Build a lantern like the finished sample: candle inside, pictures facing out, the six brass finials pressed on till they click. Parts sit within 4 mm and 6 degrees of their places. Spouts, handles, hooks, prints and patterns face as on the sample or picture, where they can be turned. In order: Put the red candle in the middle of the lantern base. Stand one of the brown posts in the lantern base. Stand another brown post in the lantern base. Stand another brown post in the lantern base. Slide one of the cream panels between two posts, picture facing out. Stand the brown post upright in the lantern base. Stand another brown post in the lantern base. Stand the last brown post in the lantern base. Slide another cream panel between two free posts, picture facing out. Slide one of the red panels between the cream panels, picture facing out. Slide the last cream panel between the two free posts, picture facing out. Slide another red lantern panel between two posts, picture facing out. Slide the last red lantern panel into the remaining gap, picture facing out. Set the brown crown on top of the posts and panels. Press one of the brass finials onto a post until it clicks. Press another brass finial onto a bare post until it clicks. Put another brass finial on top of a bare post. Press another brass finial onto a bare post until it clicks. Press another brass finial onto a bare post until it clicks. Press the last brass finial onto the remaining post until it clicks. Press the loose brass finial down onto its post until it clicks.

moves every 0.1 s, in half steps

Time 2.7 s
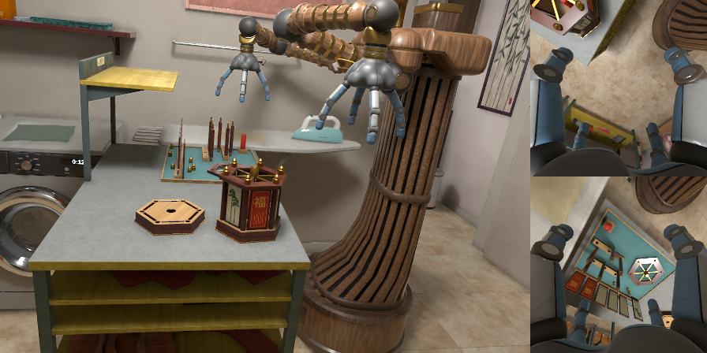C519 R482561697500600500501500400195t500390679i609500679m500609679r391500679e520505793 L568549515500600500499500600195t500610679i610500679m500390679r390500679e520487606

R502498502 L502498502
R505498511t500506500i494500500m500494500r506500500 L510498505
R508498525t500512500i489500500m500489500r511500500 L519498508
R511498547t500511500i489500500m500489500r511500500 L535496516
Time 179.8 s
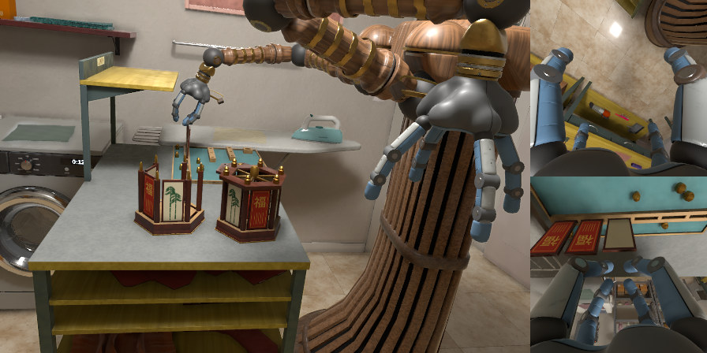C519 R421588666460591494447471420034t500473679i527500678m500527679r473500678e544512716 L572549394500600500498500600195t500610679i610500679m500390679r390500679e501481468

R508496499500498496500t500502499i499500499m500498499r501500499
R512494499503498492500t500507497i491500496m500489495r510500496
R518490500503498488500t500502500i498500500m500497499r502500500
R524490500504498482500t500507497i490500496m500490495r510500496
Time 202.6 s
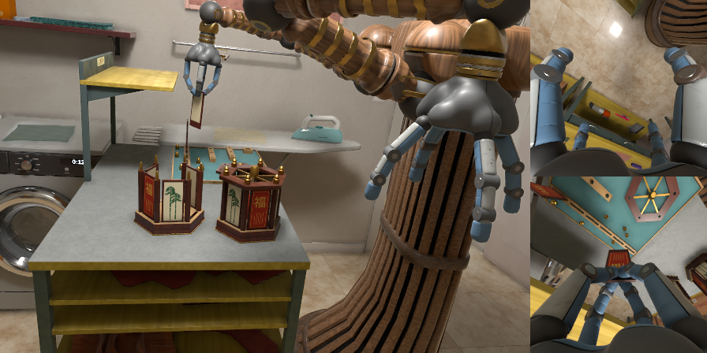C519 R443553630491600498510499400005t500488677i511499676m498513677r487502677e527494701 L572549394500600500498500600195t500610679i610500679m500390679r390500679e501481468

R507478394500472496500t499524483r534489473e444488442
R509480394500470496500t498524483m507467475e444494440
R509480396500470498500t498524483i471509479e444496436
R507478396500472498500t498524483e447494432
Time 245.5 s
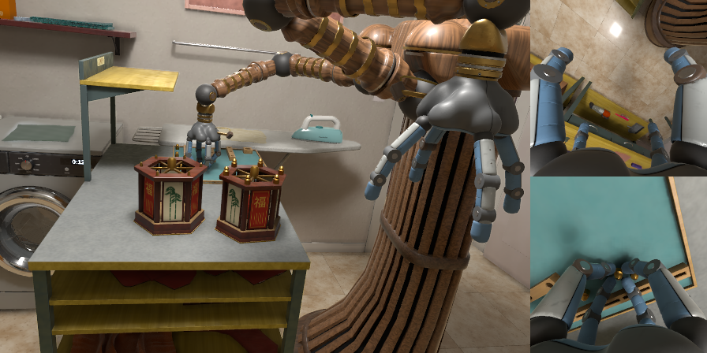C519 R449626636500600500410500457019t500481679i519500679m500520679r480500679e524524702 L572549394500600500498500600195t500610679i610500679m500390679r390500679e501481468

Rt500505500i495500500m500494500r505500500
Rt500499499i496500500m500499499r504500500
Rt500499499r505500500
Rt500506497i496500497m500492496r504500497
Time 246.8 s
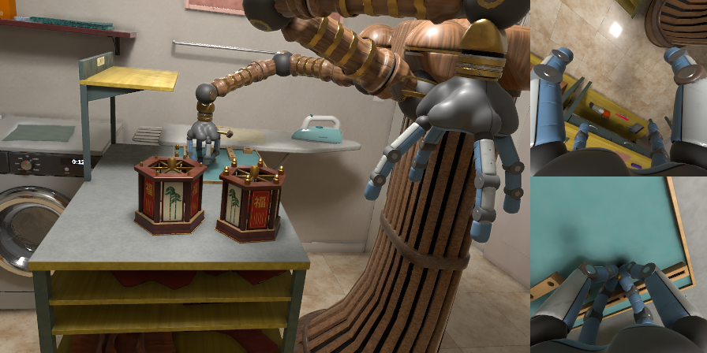C519 R449625636500600500410500457009t500486679i514500678m500515679r484500678e524523703 L572549394500600500498500600195t500610679i610500679m500390679r390500679e501481468

R502468498
R503464490
R501460468
R500456442e467476469
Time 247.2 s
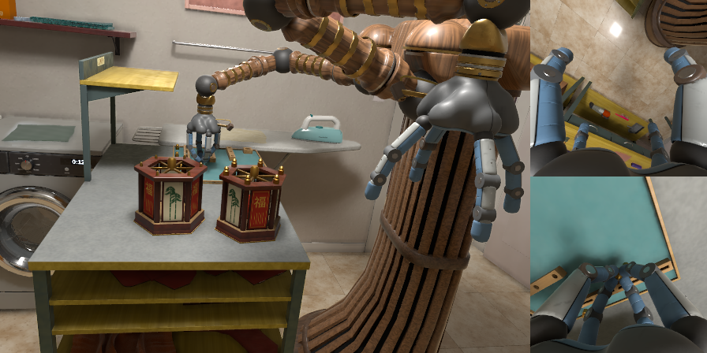C519 R449616631500600500410500456009t500486679i514500678m500515679r484500678e523520702 L573548394500600500498500600195t500610679i610500679m500390679r390500679e501481468

R500452420e460472460
R501450408t500511494i488500493m500483490r513501493e453480451
R502450404e451482447
R504452404e452482443
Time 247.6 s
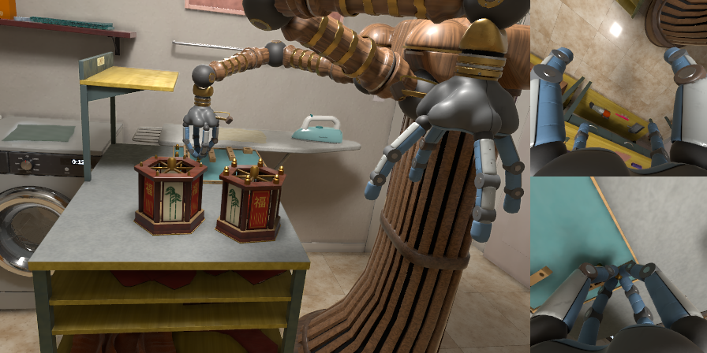C519 R449606610500600500410500456009t500486679i514500678m500515679r484500678e514513692 L572549394500600500498500600195t500610679i610500679m500390679r390500679e501481468

R502454406e454480439
R500452405
R502450406
R502452406e459482431
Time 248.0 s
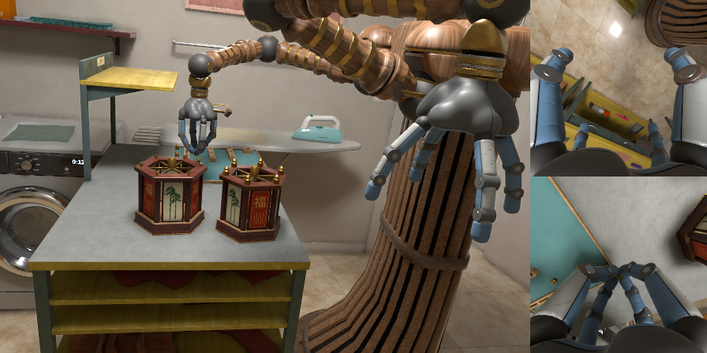C519 R449595589500600500410500456009t500486679i514500678m500515679r484500678e505509679 L572549394500600500498500600195t500610679i610500679m500390679r390500679e501481468

R502452406i488499493m501482489r512501493e461478428
R502452406e465480428
R504452406e466484422
R501450408e468484418
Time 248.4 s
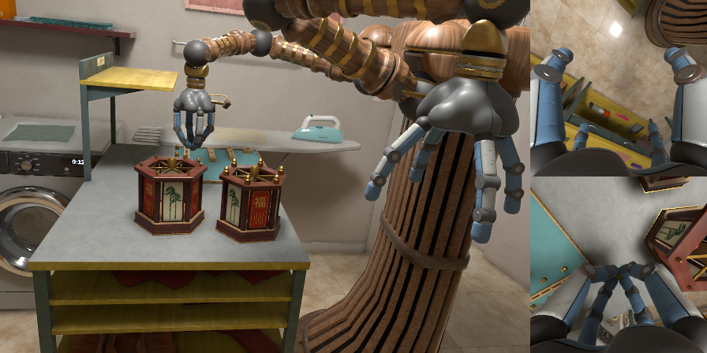C519 R449584567500600500410501456009t500486679i514500678m500515679r485500678e497503662 L572549394500600500498500600195t500610679i610500679m500390679r390500679e501481468

R502452406e472486419
R502452406e474486415
R501452408t500512493i489500493e479484413
R501454408500502502500e483486412
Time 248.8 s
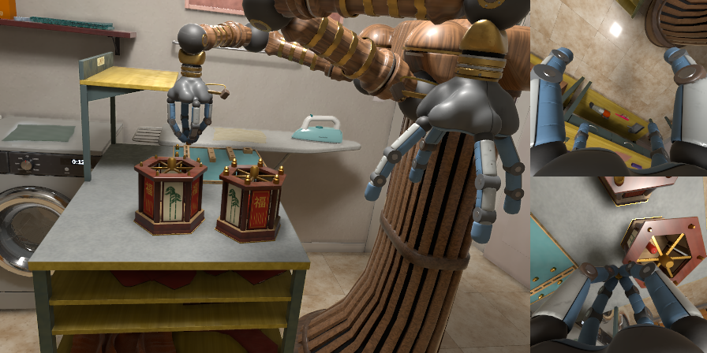C519 R449575548501600500410501456009t500486679i514500678m500515679r485500678e492499644 L572549394500600500498500600195t500610679i610500679m500390679r390500679e501481468

R500458405e485490406
R496462403e488494400
R490472400e493498395
R482486400e495512389
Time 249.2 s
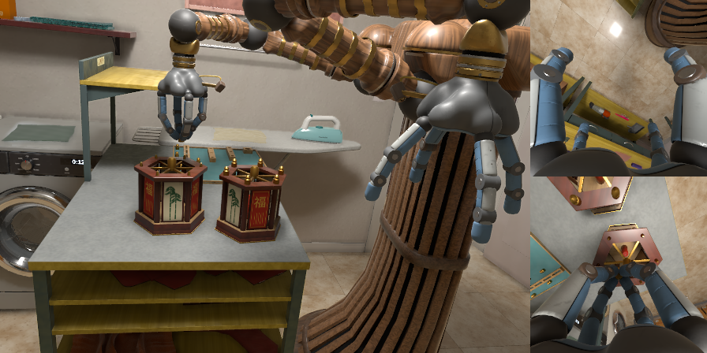C519 R447567523501600500410501457009t500486679i515500678m500515679r485501678e489497621 L572549394500600500498500600195t500610679i610500679m500390679r390500679e501481468

R473506405e499522387
R467524412e504530386
R463536428e506540398
R467544446t500512493i489499494m500481489r511501494e508540418
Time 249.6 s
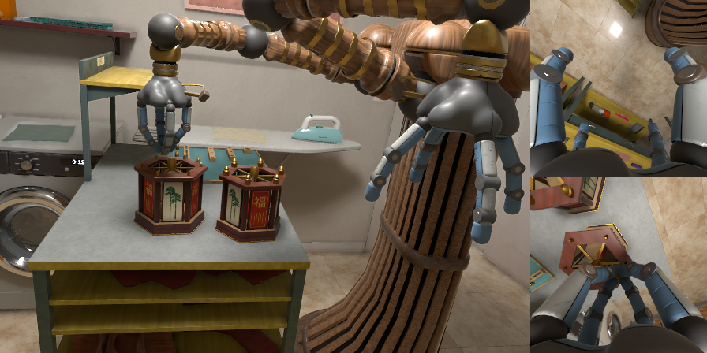C519 R440573504501600501410501457009t500486679i515500678m500515679r485501678e490502597 L572549394500600500498500600195t500610679i610500679m500390679r390500679e501481468

R479542472
R489532493
R496516504
R502504504
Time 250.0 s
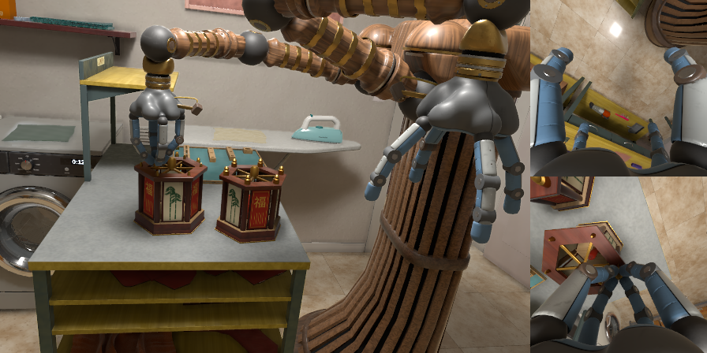C519 R437579501500600500410500457009t500486679i515500678m500515679r485501678e491507591 L572549394500600500498500600195t500610679i610500679m500390679r390500679e501481468

hold
hold
hold
hold
R502498504
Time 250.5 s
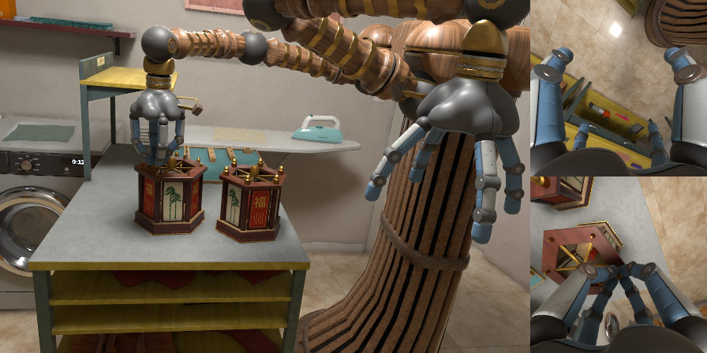C519 R437579501500600500410500457009t500486679i515500678m500515679r485501678e491507591 L572549394500600500498500600195t500610679i610500679m500390679r390500679e501481468

R503498506t500513493i490500495m500480488r510501494
hold
hold
hold
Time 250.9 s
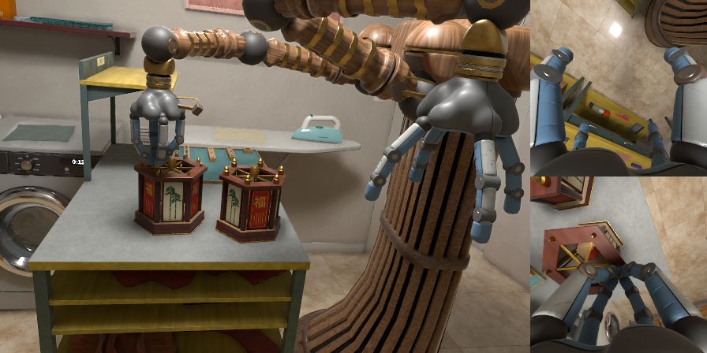C519 R437579501500600500410500457009t500486679i515500679m500515679r485501678e491507592 L572549394500600500498500600195t500610679i610500679m500390679r390500679e501481468

R502504502
R502512504
R502514504498500500500
R502512504
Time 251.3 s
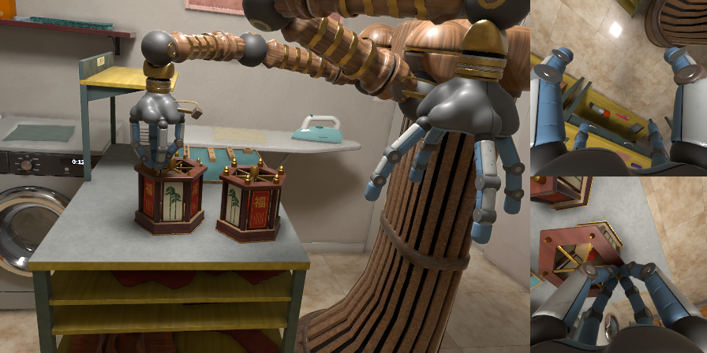C519 R437582501500600499410500457009t500486679i515500679m500515679r485501678e490509592 L572549394500600500498500600195t500610679i610500679m500390679r390500679e501481468

R504512504
R506512503
R504510502t500513492r509502495
R504508504
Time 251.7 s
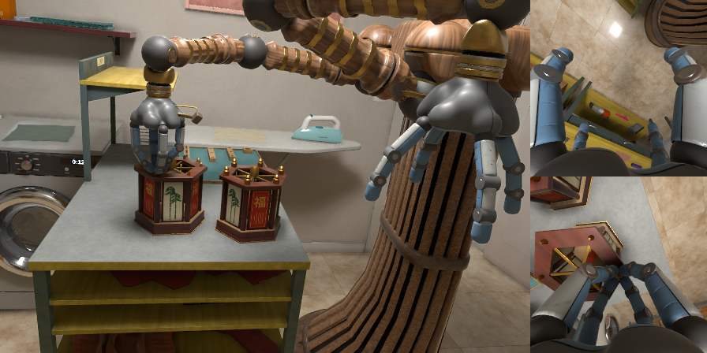C519 R437585502500600500410500457009t500487679i515500679m500515679r485501678e490510593 L572549394500600500498500600195t500610679i610500679m500390679r390500679e501481468

R504504504
hold
hold
R504506502t500518489i484499490m500472482r516501491
R504514504t500520487i480499487m500469478r520501488
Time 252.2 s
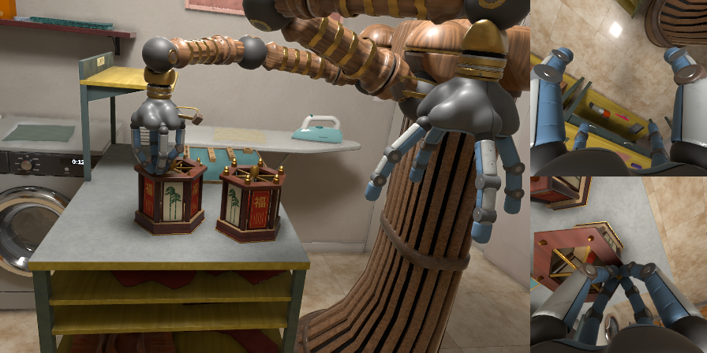C519 R437585502500600499410500457009t500487678i514500678m500515679r485501678e490511593 L573549394500600500498500600195t500610679i610500679m500390679r390500679e501481468

R504524504
R504534504t500520487e499518488
R502538504t500517489i476500484m500473482r523499484e501516490
R501544506
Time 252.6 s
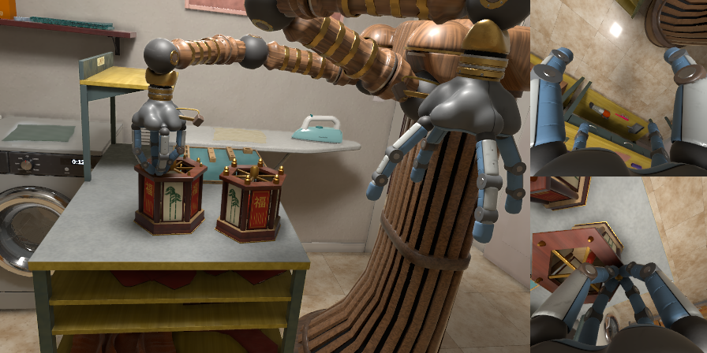C519 R438586502499600499410499457008t500487678i514500677m500515678r485501677e490511593 L573549394499600500498500600195t500610679i610500679m500390679r390500679e501481468

R501544506
R501544506
hold
hold
R502518504t500513493i482500489m500479488r518499490
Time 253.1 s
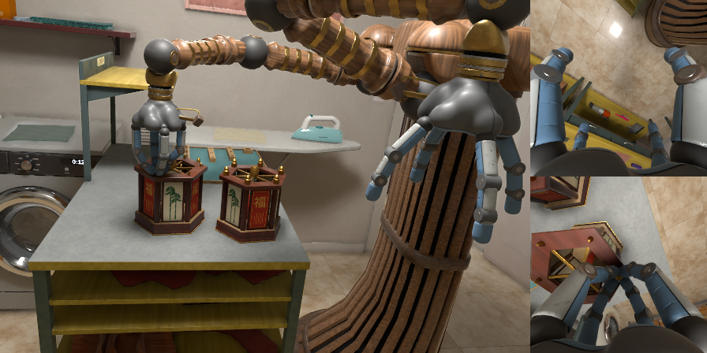C519 R438586502499600498410499457008t500487677i514500677m500515678r485501677e490511593 L573549394500600500498500600195t500610679i610500679m500390679r390500679e501482468

R500496502t500504498i494500497m500493497r506500497
R500494502t500499500i501500500m500501500r499500500
R504494502
Rt500499499i501500499m500501499r499500499
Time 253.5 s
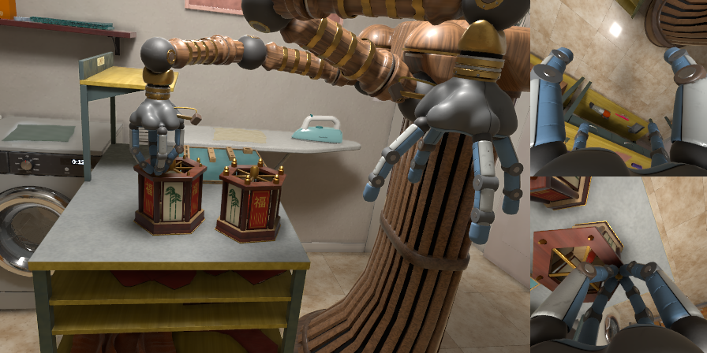C519 R437585502500600499410500457012t500485678i516500678m500517679r483501678e490511593 L572549394500600500498500600195t500610679i610500679m500390679r390500679e501481468

R506494505t500498499i501500499m500502499r498500499
R504482502t500494500i505500500m500505500r494500500
R502466502t500493501i507500501m500506500r493500501
R504454504t500494501r495499501e505478490
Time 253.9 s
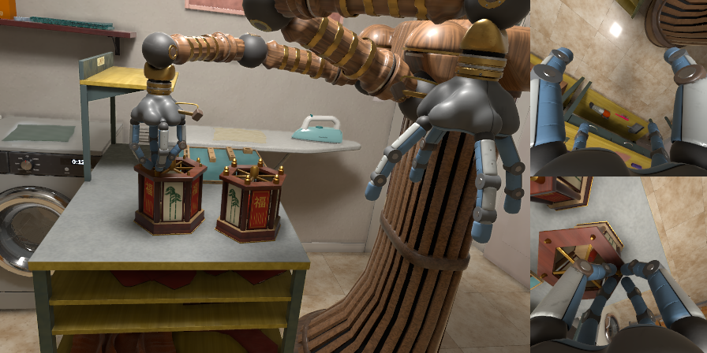C519 R437581502500600499410500457022t500480678i520500678m500521678r479501677e490509593 L572549394500600500498500600195t500610679i610500679m500390679r390500679e501481468

R505448513500498500500r498499501e502476496
R507456531500496500500e500476522
R510474555500494500500r500500501
R516490584500490502500
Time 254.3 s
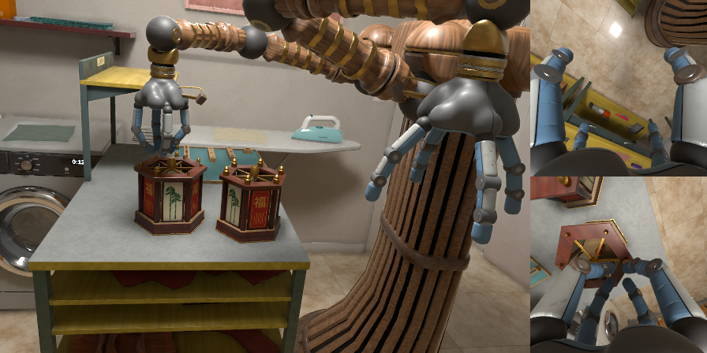C519 R438573508499600500411499454027t500477678i523500679m500524678r477500678e490503601 L573549394500600500498500600195t500610679i610500679m500390679r390500679e501481468

R520502603500488502500e491496608
R521510611500490502500e497494610
R523514609500490502500e503498609
R523516607500488502500e509500605
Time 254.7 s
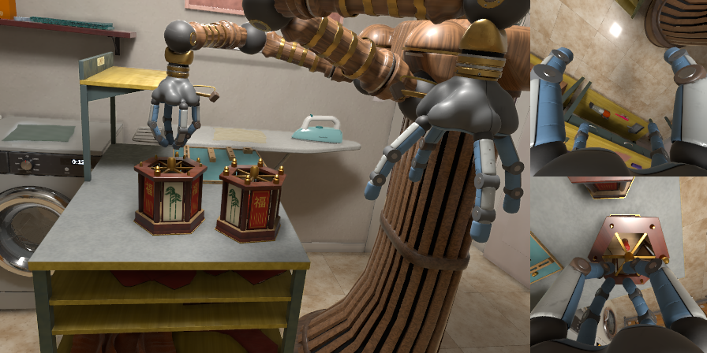C519 R442575531496600499415496447027t500477678i523500679m500524678r477500679e489500627 L572549394500600500498500600195t500610679i610500679m500390679r390500679e501481468

R523516607500488502500e514504602
R521516609502488504500e520504601
R523518609502490502500e526506601
R523518609500490502500e530506598
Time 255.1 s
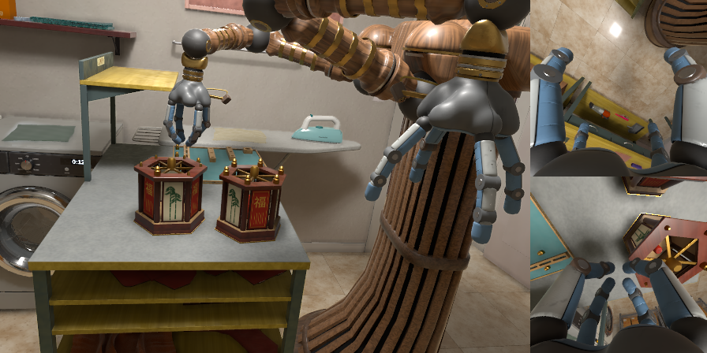C519 R447579555493600499421494439027t500477678i523500679m500524678r477500679e494500652 L572549394500600500498500600195t500610679i610500679m500390679r390500679e501481468

R521516609500488502500e535506594
R521516609502488502500e539508590
R523516607502490502500e543508587
R523516607502490504500e550508585
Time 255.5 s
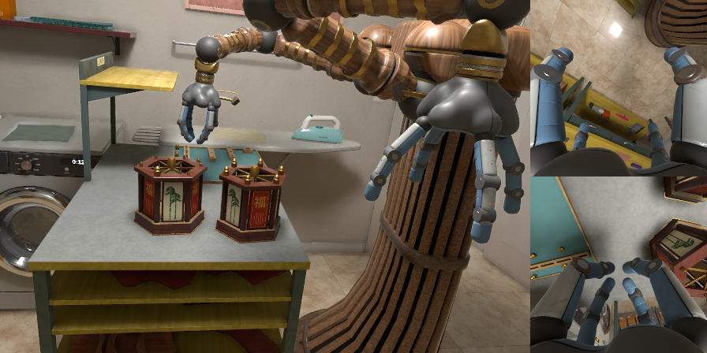C519 R451583579490600498427492433027t500477678i523500679m500524678r477500679e503500674 L572549394500600500498500600195t500610679i610500679m500390679r390500679e501481467

R521518607502490504500e554510584
R519520608502488502500e556514580
R515526606502488502500e557518574
R508540599502488502500e554526566
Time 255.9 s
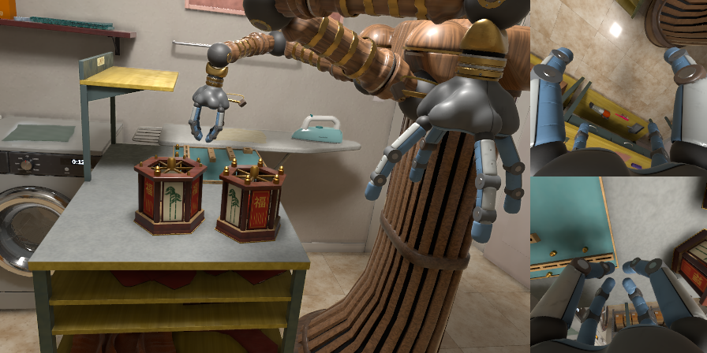C519 R454588603487599498433490426027t500477678i523500679m500524678r477500679e517503693 L572549394500600500498500600195t500610679i610500679m500390679r390500679e501481467

R499552592502488502500e545528551
R488566583502490502500
R479574572502490502500
R474578560502490500500e511548515
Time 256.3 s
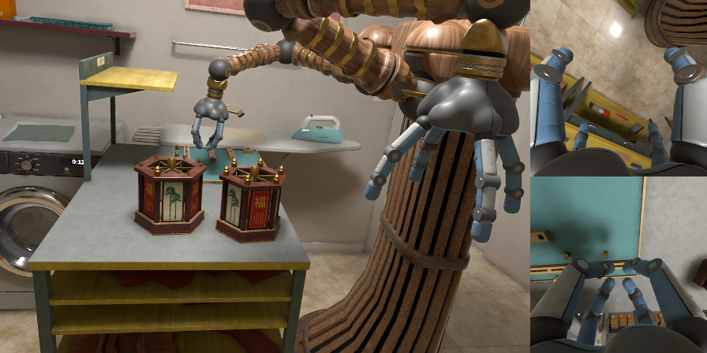C519 R451602622486599497440489420027t500477678i523500679m500524678r477500679e526512703 L572549394500600500498500600195t500610679i610500679m500390679r390500679e501481468

R475574548502490500500e498542502
R485554529
R495536512502498502500
R500518504
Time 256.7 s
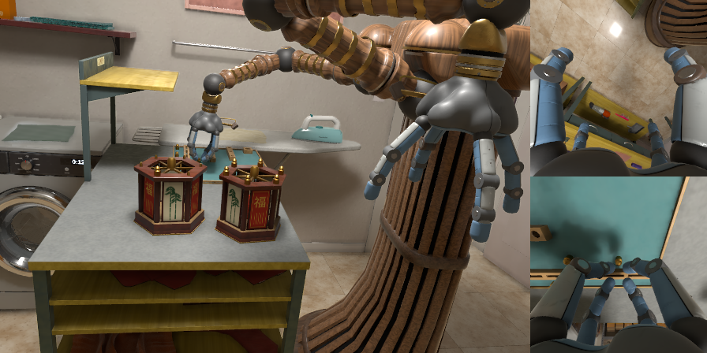C519 R447615629486599497444490417027t500477678i523500679m500524678r477500679e527519705 L572549394500600500498500600195t500610679i610500679m500390679r390500679e501481468

hold
hold
R502498498
hold
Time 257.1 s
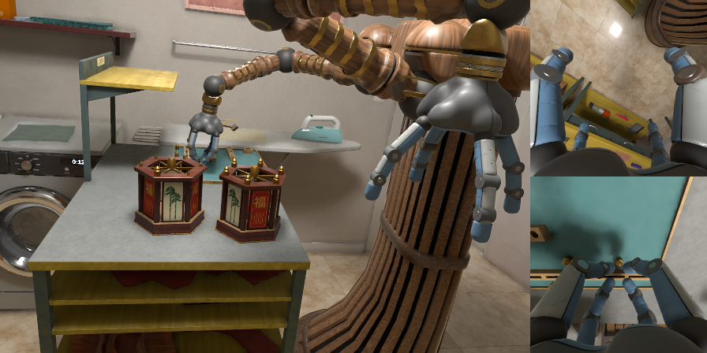C519 R447616629486599498445490417027t500477678i523500679m500524678r477500679e526519705 L572549394500600500498500600195t500610679i610500679m500390679r390500679e501481468

hold
R502498498
hold
R502498498
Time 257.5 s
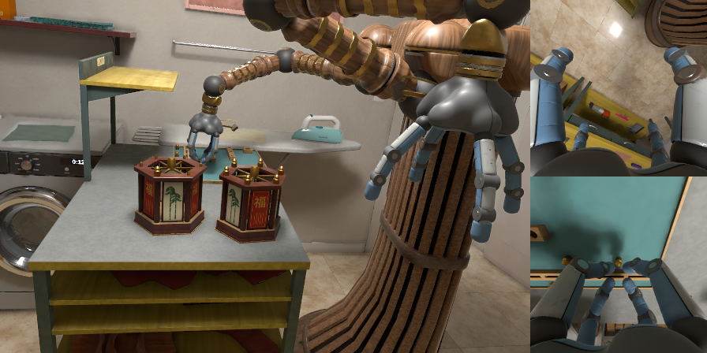C519 R447616629486599498444490417027t500477678i523500679m500524678r477500679e526519704 L572549394500600500498500600195t500610679i610500679m500390679r390500679e501481468

hold
hold
hold
R502510500
R502520500
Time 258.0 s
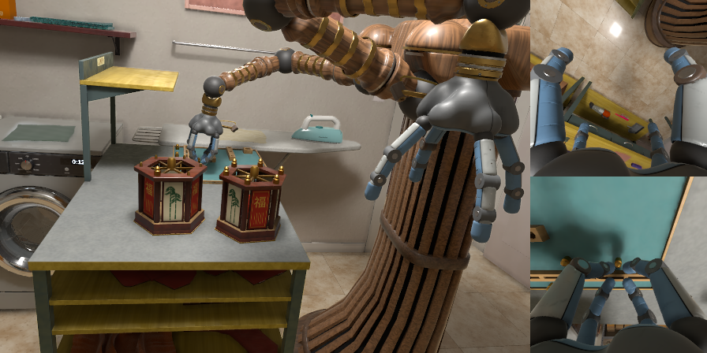C519 R447618629486599498445490417027t500477678i523500679m500524678r477500679e526520704 L572549394500600500498500600195t500610679i610500679m500390679r390500679e501481468

R504532500
R504540500e491520493
R502534500500500500500e491518491 Le497510506
R502522500
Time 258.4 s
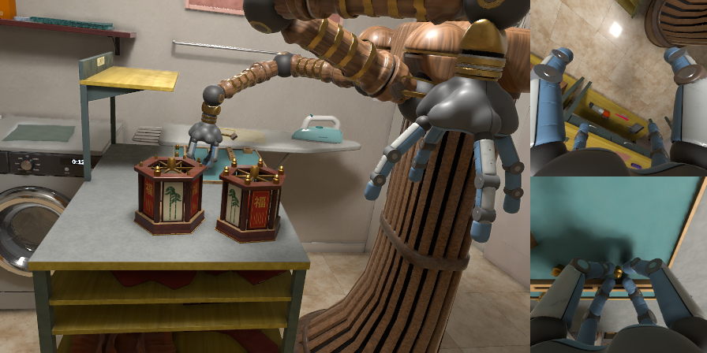C519 R447625629486599498445491417027t500477678i523500679m500524678r477500679e525524704 L572548394500600500498500600195t500610679i610500679m500390679r390500679e501482468

R502510500
hold
R502498500
hold
Rt500502500i498500500m500498500r503500500
Rt500507500i492500500m500493500r508500500
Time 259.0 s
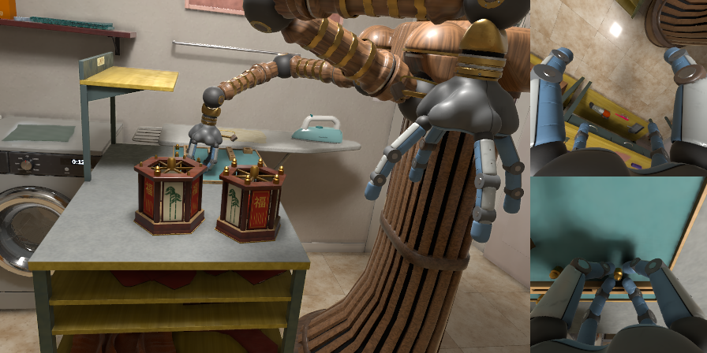C519 R447626629486599498444491417026t500478678i523500679m500523678r478500679e525525703 L572549394500600500498500600195t500610679i610500679m500390679r390500679e501482468

Rt500510500i490500500m500489500r510500500
Rt500502499i496500498m500496498r505500497
Rt500504497i492500495m500492495r509500494
Rt500504497i492500495m500493495r509500494
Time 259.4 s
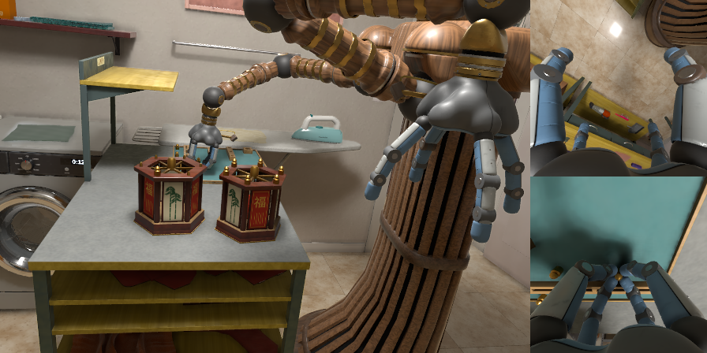C519 R447626629486599498444491417014t500483678i516500678m500516677r484500678e525525703 L572549394500600500498500600195t500610679i610500679m500390679r390500679e501482468

Ri492500496
Rt500504498
hold
hold
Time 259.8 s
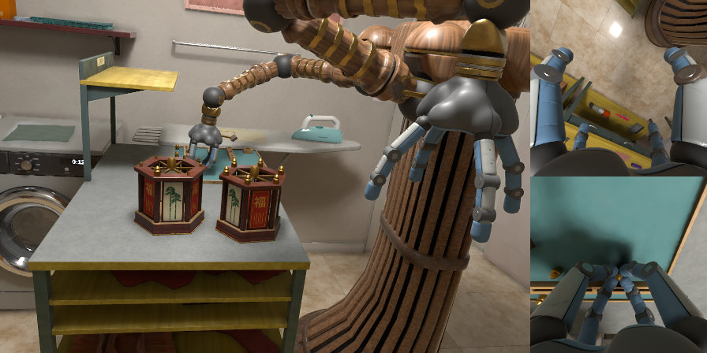C519 R447626629486599498444491417012t500484677i516500677m500516677r485500677e525525703 L572549394500600500498500600195t500610679i610500679m500390679r390500679e501482468

R502484500
R502466498
R501444488500502500500
R501428472e487460489
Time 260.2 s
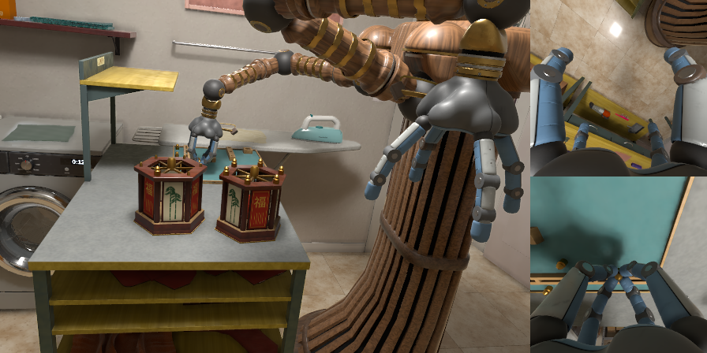C519 R447617627486599498444490418012t500484677i516500677m500516677r485500677e525522704 L572549394500600500498500600195t500610679i610500679m500390679r390500679e501482468

R502432444500506498500e469460471
R502444420500510498500e453470453
R502454406500510498500t500505497i491500495m500493496r509500495e445480444
R500454403500510500500t500506497i489500494m500491495r511500494e442484436
